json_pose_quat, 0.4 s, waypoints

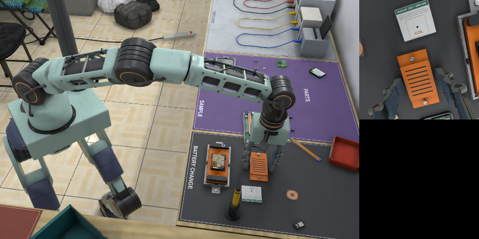R 514 455 23, 0 -1 -100, -67 -74 1, 62. Base. Camera 899 -98 856, -58 39 -72, 56 83 0
{"arm": {"position": [0.514, 0.455, 0.023], "rotation": [0.005, 0.933, -0.360, -0.001], "gripper": 0.062}, "base": [0.000, 0.000, 0.000]}

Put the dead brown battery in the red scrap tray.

{"arm": {"position": [0.510, 0.451, 0.062]}}
